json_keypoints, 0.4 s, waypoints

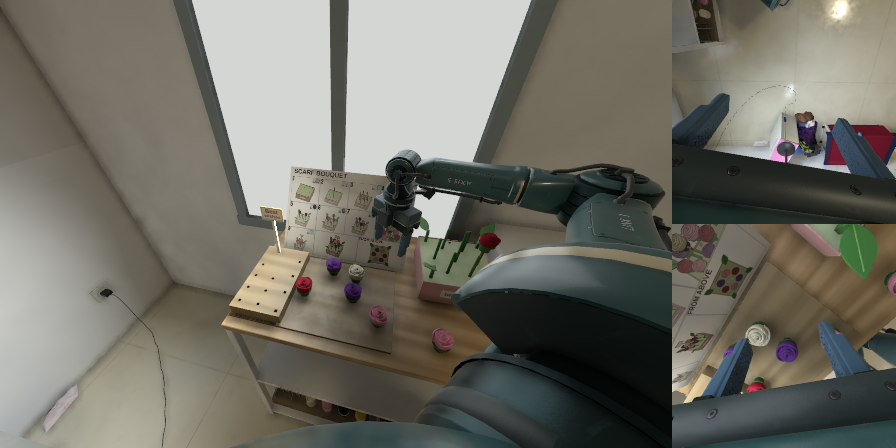R 395 -434 185, 0 0 -100, -100 -1 0, 71. L 268 337 359, 0 -1 -100, -48 88 0, 110. Base. Head -36 37. Camera 100 -51 596, 65 -46 -60, -58 -81 0
{"right": {"points": [394.3, -433.8, 305.2, 440.2, -433.7, 185.3, 348.8, -434.1, 185.1]}, "left": {"points": [268.8, 337.9, 479.2, 237.6, 394.2, 358.9, 299.3, 279.8, 359.5]}, "base": [0.0, 0.0, 0.000], "head": [-0.621, 0.647]}

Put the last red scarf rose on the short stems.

{"right": {"points": [462.3, -317.3, 275.3, 503.0, -297.2, 155.2, 421.1, -337.7, 155.5]}, "left": {"points": [268.7, 338.0, 479.2, 237.5, 394.2, 358.9, 299.2, 279.9, 359.6]}, "base": [0.1, 0.1, 0.000]}
